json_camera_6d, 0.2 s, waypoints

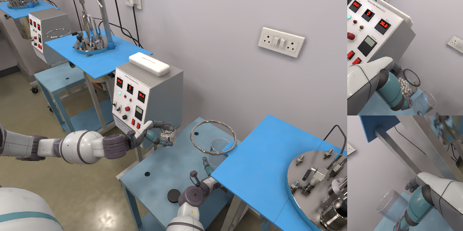R 216 220 994, 15 -46 87, 99 10 -12, 114, tips 22 -9 153, 30 124 155, 6 126 154. L -20 93 950, 91 30 29, 1 68 -73, 58, tips 20 -18 153, 30 -95 154, 6 -99 155. Camera 1579, -1 -74 -67
{"right": {"position": [0.216, 0.220, 0.994], "rotation": [0.032, -0.882, -0.470, 0.988, 0.098, -0.118], "gripper": 0.114, "thumb": [0.022, -0.009, 0.153], "index": [0.030, 0.124, 0.155], "middle": [0.006, 0.126, 0.154]}, "left": {"position": [-0.020, 0.093, 0.950], "rotation": [0.414, -0.669, -0.617, 0.008, 0.680, -0.733], "gripper": 0.058, "thumb": [0.020, -0.018, 0.153], "index": [0.030, -0.095, 0.154], "middle": [0.006, -0.099, 0.155]}}

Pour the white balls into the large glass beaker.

{"right": {"position": [0.225, 0.208, 1.015], "rotation": [-0.011, -0.884, -0.467, 1.000, -0.020, 0.014], "gripper": 0.105, "thumb": [0.021, -0.004, 0.154], "index": [0.030, 0.122, 0.155], "middle": [0.006, 0.124, 0.154]}, "left": {"position": [-0.003, 0.097, 0.952], "rotation": [0.303, -0.642, -0.704, -0.089, 0.717, -0.692], "gripper": 0.044, "thumb": [0.024, -0.052, 0.146], "index": [0.030, -0.074, 0.150], "middle": [0.006, -0.086, 0.152]}}
